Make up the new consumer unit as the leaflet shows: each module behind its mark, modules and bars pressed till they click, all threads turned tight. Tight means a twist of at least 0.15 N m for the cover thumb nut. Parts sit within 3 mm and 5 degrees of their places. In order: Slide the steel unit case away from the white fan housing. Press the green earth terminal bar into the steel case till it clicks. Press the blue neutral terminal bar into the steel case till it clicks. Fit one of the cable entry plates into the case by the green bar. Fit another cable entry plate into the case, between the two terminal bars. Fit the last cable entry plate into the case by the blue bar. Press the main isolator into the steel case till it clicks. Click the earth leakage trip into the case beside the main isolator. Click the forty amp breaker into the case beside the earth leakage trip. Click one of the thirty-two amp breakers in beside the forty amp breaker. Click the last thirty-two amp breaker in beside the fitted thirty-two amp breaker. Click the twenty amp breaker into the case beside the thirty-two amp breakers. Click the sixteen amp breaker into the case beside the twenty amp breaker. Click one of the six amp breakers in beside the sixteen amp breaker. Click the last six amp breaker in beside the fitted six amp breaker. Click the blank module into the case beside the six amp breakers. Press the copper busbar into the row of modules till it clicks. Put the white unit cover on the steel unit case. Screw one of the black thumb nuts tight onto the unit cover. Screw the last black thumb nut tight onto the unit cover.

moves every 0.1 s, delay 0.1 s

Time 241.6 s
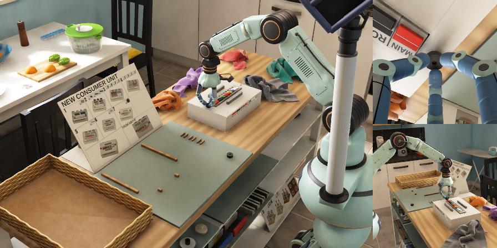C533 R524741669499600500430499429015t500484646i514508646m487508646e579636616

R501504500499560499500t500499501m497499502
R501504500499560499500m497499502
R501504500499560500500
R501504500499560500500i500500501
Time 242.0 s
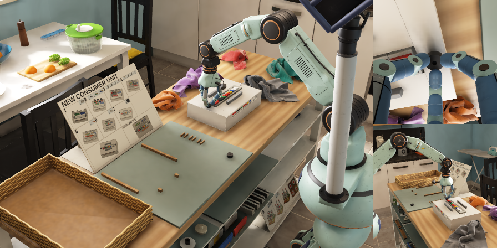C533 R524741669499600500401499511015t500484647i514508646m487508646e579636616

R501504500499560499500m496499502
R500504500499561499500
R500504500500560500500m497499501
R500504500500560500500m499499500
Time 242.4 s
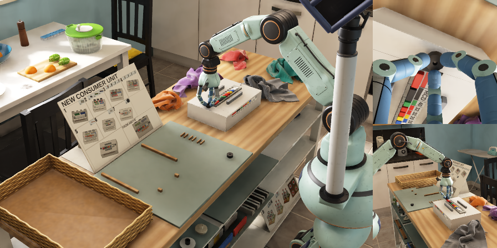C533 R524741669500600500446500584017t500484647i514508647m484508648e579636616

R500503500499560500500
R500503500499559500500m501500499
R501503500500560499500
R501503500500560499500i499501500m502500499
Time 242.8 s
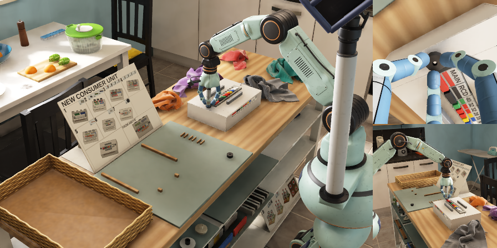C533 R524741669499600500532500595018t500484647i514507647m483508648e579636616

R500503500499560500500i499501500m502499499
R500503500499560500500m502499499
R501503500500559499500m503499499
R501503500500561499500i499502500
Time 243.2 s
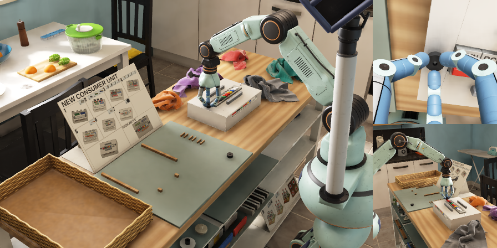C533 R524741669499600500594501534018t500483647i514507646m484508647e579636616

R500503500500560500500
R500503500500556500500t500501499i498502500m503499498
R501503500499534500500i498502500m504499498
R500503500499513500500
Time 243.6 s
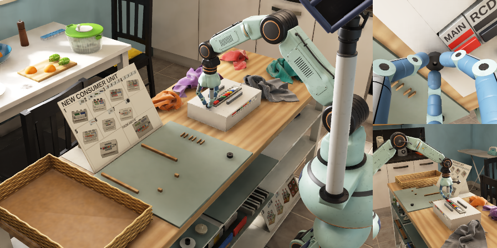C533 R524741669499600500589501454017t500483647i515507646m485508647e579636616

Ri498503501
Rt500503499i497500499m504498498
R500502499t500506498i493497497m507496497
R500499499t500505498
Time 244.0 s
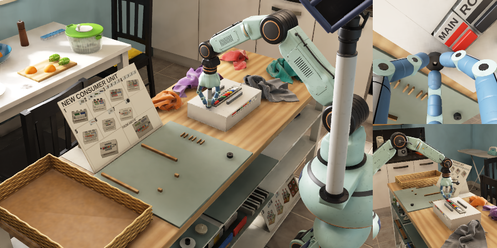C533 R524741669499600500586501450016t500484646i514507646m485508646e579636616

R500495500500496500500
R500496500500476500500t500503499i493497497m506497497
R500497500500454500500t500503499i493497497m506497497
R500500500500444500500t500496502i505503503m495503503
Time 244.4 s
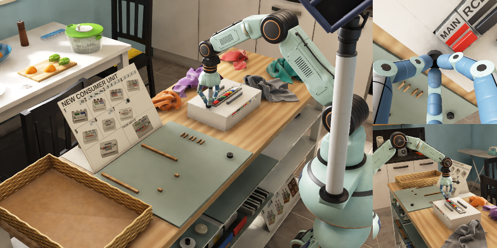C533 R524740669500600500596500473004t500489644i508504643m492505643e579636616

R500500500500443500500
R500500500500464500500t500495502
R500500500500488501500
hold
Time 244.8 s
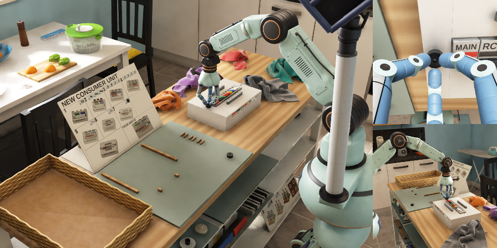C533 R524740669500600500593500537015t500484647i513508647m487508647e579636616

hold
R500500500500476500500
R500499500500451500500
R500499500501444500500
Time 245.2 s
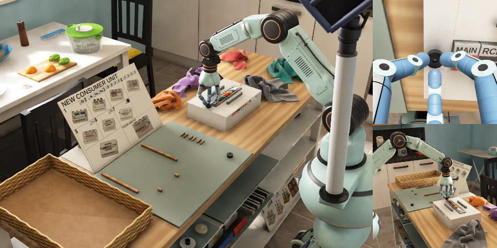C533 R524740669499600499580501560016t500484647i514508647m486508647e579636616

R500499500501443500500
R500500500500443500500
R500500500500442500500
R501500500500442500500
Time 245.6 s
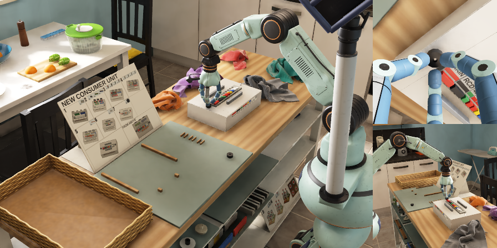C533 R524739669500600500506500600016t500484647i514508647m486508647e579636616

R500500500500441500500
R500500500500442500500
R500500500500441500500
R500500500500441500500
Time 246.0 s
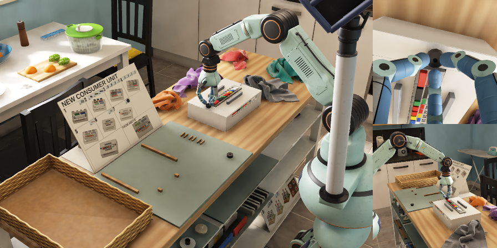C533 R524739669500600500425500566016t500484647i514508647m486508647e579636616

R500500500500442500500
R500500500500441500500
R500500500500441500500
R500501500500442500500
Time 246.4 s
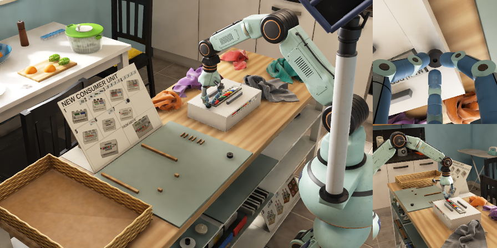C533 R524739669500600500401500483016t500484647i514508647m486508647e579636616

R500501500500442500500
R500500500500441500500
R500500500500441500500
R500500500500441501500
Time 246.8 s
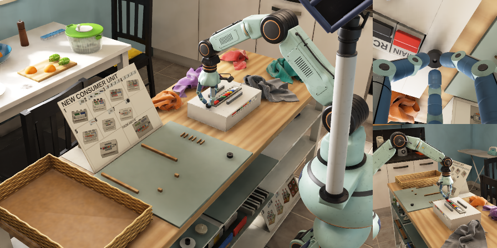C533 R524739669500600499451500413016t500484647i514508647m486508647e579636616

R500500500500441501500
R500500500501442500500
R500501500501446500500
R500504500500466500500
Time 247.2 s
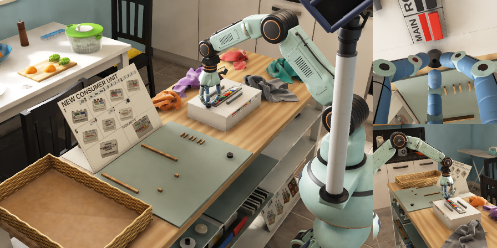C533 R524739669500600500538500407016t500484647i514508647m486508647e579636616

R500507500500493500500
R500505500500523500500
R501503500500547500500
R500503501500557500500
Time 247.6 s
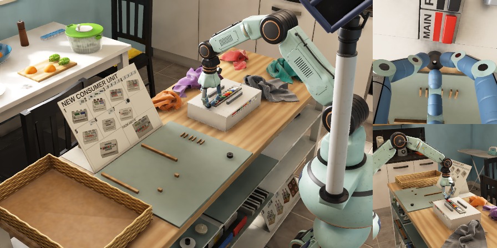C533 R524741669500600500532500405016t500484647i514508647m487508647e579636616

R500502500500559500500m499499500
R500502500500559500500i499501500
R500502500500560500500
R500502500499559500500m499498500
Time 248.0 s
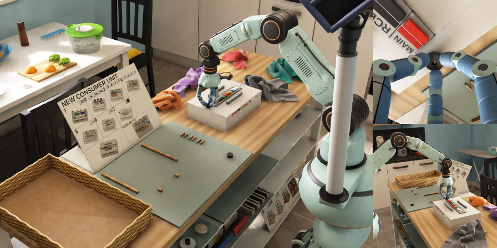C533 R524741669500600500447500415016t500484647i514508647m487509647e579636616

R500502500499560500500
R500502501500560499500
R500502501500559499500m499498500
R500502500500559500500i499501499
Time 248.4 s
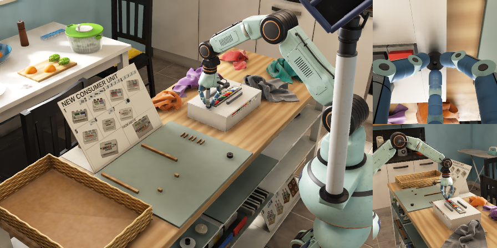C533 R524741669500600500401500489016t500484647i514508647m486509647e578637616

R501502500500560500500
R501502501500560500500t500501500
R500502501500560500500
R500502500500559500500i498501500m500498500
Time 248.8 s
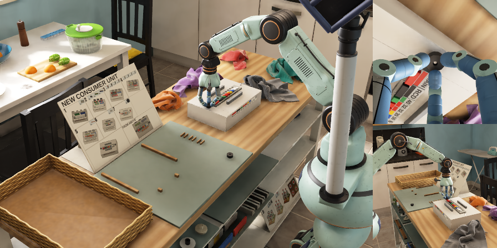C533 R524741669500600500423500563017t500484647i515508646m486508647e579636616

R500502500500560500500
R500501501500559500500i497501500
R501502501500559500500
R501502500500559500500
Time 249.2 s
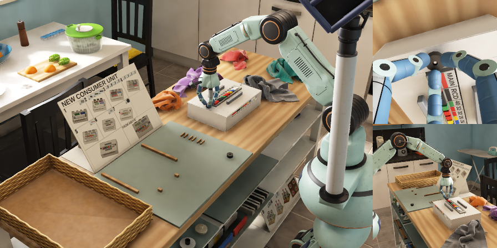C533 R524741669500600500512500599016t500484647i514508646m486508647e578637616

R501502500500560500500
R501502500500560500500
R501502500500559500500
R501502500500560500500t500500499i497501500
